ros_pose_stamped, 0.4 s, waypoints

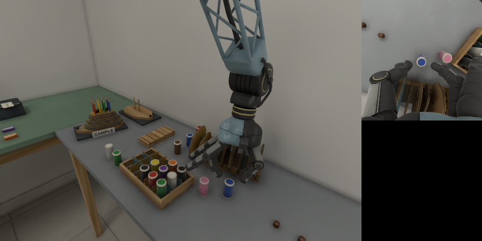R 729 -225 86, -16 -3 -99, -37 93 3, 46, tips 0 -36 176, 30 122 159, 0 33 178, -30 125 157. Base. Camera 291 -358 477, 72 53 -45, 60 -80 2
pose: {position: {x: 0.7288, y: -0.2252, z: 0.0857}, orientation: {x: 0.190, y: -0.978, z: 0.000, w: 0.082}}
gripper: {position: 0.0462}
thumb: {thumb_x: 0.0000, thumb_y: -0.0360, thumb_z: 0.1757}
index: {index_x: 0.0303, index_y: 0.1220, index_z: 0.1594}
middle: {middle_x: 0.0000, middle_y: 0.0335, middle_z: 0.1781}
ring: {ring_x: -0.0303, ring_y: 0.1251, ring_z: 0.1565}
base: {forward: 0.0000, left: 0.0000, turn_left: 0.000}

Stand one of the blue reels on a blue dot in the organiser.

pose: {position: {x: 0.7282, y: -0.2257, z: 0.0628}, orientation: {x: 0.190, y: -0.978, z: -0.001, w: 0.082}}
gripper: {position: 0.0313}
thumb: {thumb_x: 0.0000, thumb_y: -0.0282, thumb_z: 0.1757}
index: {index_x: 0.0303, index_y: 0.1252, index_z: 0.1564}
middle: {middle_x: 0.0000, middle_y: 0.0251, middle_z: 0.1781}
ring: {ring_x: -0.0303, ring_y: 0.1251, ring_z: 0.1567}
base: {forward: 0.0001, left: 0.0000, turn_left: 0.000}
